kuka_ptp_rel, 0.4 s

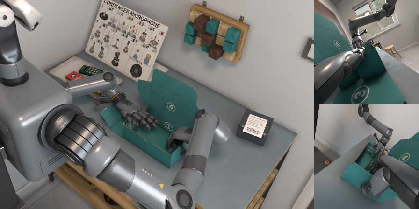R joints 21 53 -25 96 99 -77 -72, 497 -223 45, -1 13 -99, -7 99 13, 35, tips 17 25 123, 27 84 125, 6 70 124, -15 74 121. L joints 15 20 -24 90 88 -67 -61, 475 -12 8, -15 -52 -84, -18 85 -50, 27, tips 54 -104 74, 33 -142 97, 6 -153 101, -22 -144 97. Torso joints 681. Camera -246 -700 1059, 58 47 -67, 67 -74 7

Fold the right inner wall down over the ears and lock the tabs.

R: PTP_REL {A1 0.84, A2 0.48, A3 -2.35, A4 1.09, A5 -4.08, A6 0.46, A7 2.24}
R: GRIP(13.1)
R: SET_thumb({thumb_x 0.2, thumb_y 5.9, thumb_z -0.5})
R: SET_index({index_x -0.3, index_y -5.2, index_z 0.0})
R: SET_middle({middle_x 0.0, middle_y -4.1, middle_z 0.1})
R: SET_ring({ring_x 0.2, ring_y -3.0, ring_z 0.0})
L: PTP_REL {A1 0.08, A2 -0.07, A3 -0.06, A4 -0.06, A5 -0.07, A6 0.04, A7 0.08}
L: SET_ring({ring_x 0.0, ring_y -0.6, ring_z -1.1})
